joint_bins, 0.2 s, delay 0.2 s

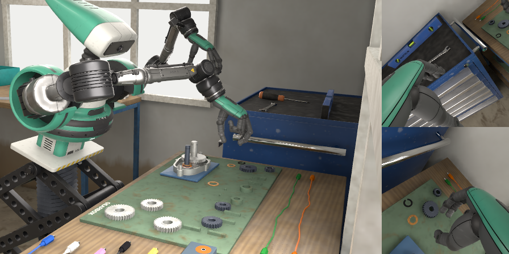R joints 126 27 -96 93 79 -67 53, 612 6 103, -2 1 -100, 95 30 -1, 33, tips 15 23 124, 23 71 125, 6 71 125, -10 40 65, -21 39 59. L joints 56 93 15 125 103 -102 37, 379 330 266, 0 0 -100, -100 0 0, 96, tips 15 12 123, 21 -106 124, 4 -106 125, -13 -107 122, -28 -104 102. Torso joints 119. Base. Camera 963 -1169 422, -37 90 -23, 92 39 5

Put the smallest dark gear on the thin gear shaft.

120 100 125 86 122 122 141 95 128 128 128 128 128 128 128 128 128 128 128 128 128 128 128 128 128 128 128 128 128 128 255 128 128 128 128 128 128 128 128 128 128 128 128 128 128 128 128 128 128 128
